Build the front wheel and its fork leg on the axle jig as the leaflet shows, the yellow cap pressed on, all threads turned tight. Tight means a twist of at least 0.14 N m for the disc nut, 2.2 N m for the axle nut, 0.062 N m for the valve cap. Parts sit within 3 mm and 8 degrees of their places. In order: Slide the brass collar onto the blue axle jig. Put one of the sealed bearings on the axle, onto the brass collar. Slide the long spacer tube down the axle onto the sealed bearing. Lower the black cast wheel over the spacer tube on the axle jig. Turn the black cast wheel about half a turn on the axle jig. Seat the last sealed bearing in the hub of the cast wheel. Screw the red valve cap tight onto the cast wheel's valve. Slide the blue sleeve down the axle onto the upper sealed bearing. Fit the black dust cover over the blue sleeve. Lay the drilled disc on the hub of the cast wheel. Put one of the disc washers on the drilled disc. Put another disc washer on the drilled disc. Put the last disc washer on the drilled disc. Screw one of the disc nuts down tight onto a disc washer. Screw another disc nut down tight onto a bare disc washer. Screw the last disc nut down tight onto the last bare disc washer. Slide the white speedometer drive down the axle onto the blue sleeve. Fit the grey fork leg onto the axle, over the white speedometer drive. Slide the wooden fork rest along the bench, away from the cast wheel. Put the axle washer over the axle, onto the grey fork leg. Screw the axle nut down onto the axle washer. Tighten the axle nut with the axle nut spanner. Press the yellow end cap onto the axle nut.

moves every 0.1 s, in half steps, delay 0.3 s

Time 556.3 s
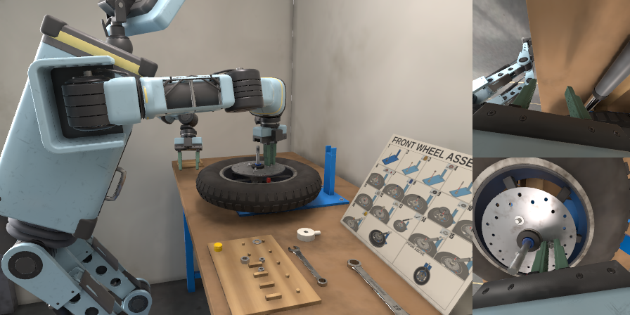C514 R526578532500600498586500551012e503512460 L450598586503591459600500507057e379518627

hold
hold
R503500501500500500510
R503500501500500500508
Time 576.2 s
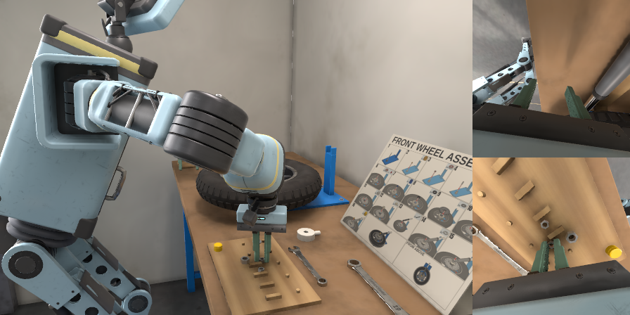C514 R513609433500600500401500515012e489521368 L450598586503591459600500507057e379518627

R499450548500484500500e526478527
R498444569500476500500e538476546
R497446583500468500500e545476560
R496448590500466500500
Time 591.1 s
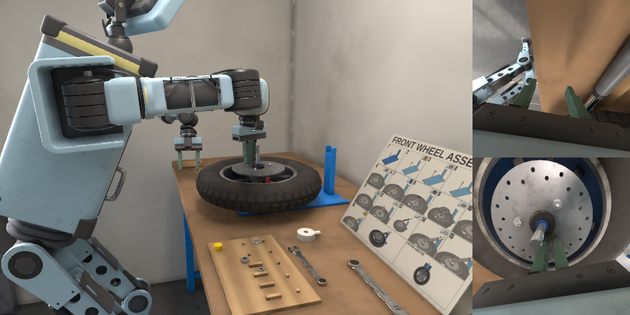C514 R509578536500600499413500452012e502512461 L450598586503591459600500507057e379518627

R503500501500604500500e498488501
R503500501502604499500
R503500501501604497500
R503500501500604500500e499492503
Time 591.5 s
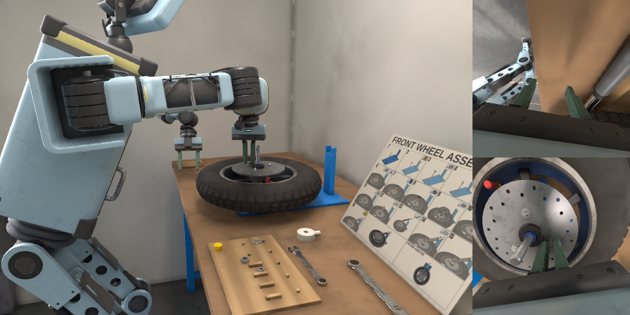C514 R509578536500600498404501527012e502511461 L450598586502591459600500507057e379518627

R503500501500604500500
R503500501499602498500
R504500500499602498500e497488499
R504500500499604498500
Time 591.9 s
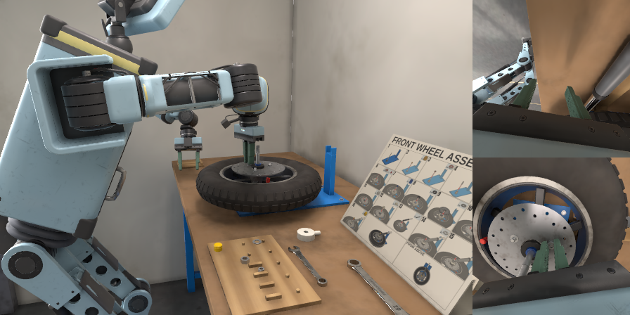C514 R508578536500600498451501587012e502509461 L450598586502591459600500507057e379518627

R504500500499604498500
R504500498499604498500e498488501
R504500498500582500500
R504500498500540500500
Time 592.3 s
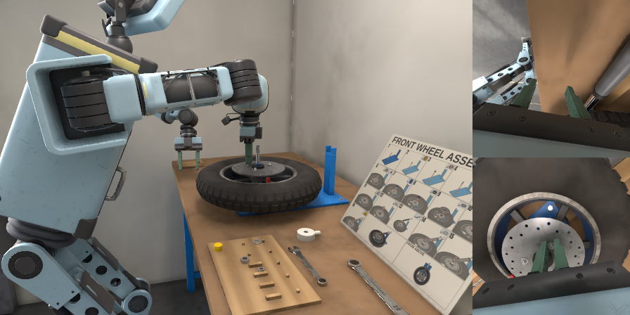C514 R508578537500600499526502596012e502508462 L450598586503591459600500507057e379518627

hold
hold
R504500498499500498510
R504500498499500498508
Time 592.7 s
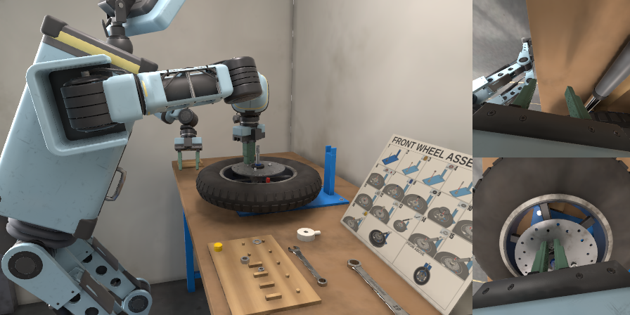C514 R509578537499600499574501568012e502506462 L450598586503591459600500507057e379518627

hold
hold
R498498501500498500500
R498496501500484500500
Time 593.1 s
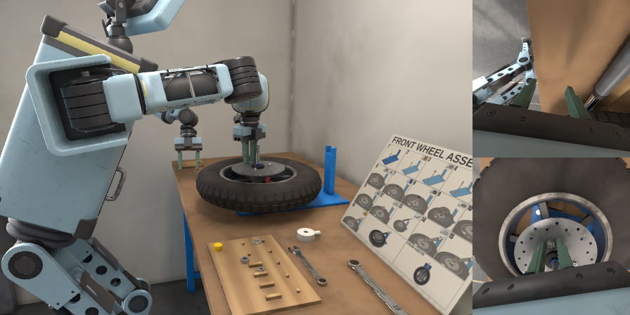C514 R509578537500600499574501567020e501506462 L450598586502591459600500507057e379518627

R500494500500466500500
R502496499500436500500e501502502
R502498499500408500500
R500500500500394500500
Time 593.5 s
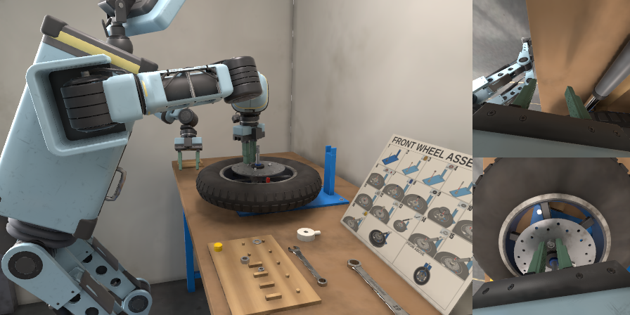C514 R509577537500600499568501573020e501506462 L450598586503591459600500507057e379518627

R499500498500392500500e502506499
R499500498500394500500
R500500500500394500500
R500502500498392501500e500510500
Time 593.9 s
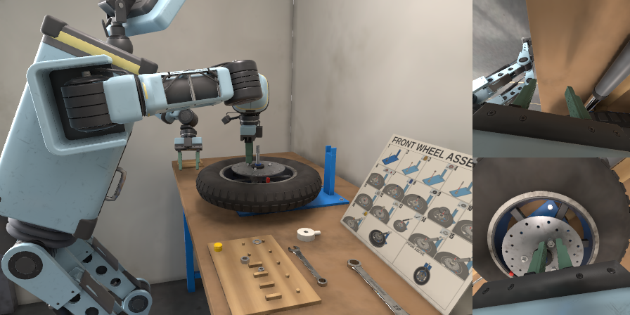C514 R509577537500600499505501600020e502508461 L450598586502591459600500507057e379518627

R502500499500392500500
R500500500500394500500e501506502
R500500500500394500500
R500500500500392500500e500502500
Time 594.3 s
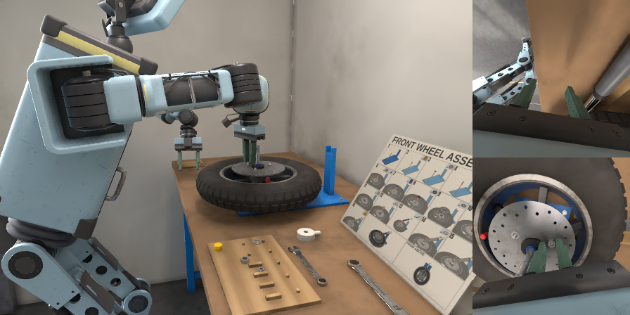C514 R509577537500600498431501572020e502510461 L450598586502591459600500507057e379518627

R500500500500392500500
R500500500500394500500
R500502500500398500500e502506499
R501504502500422500500
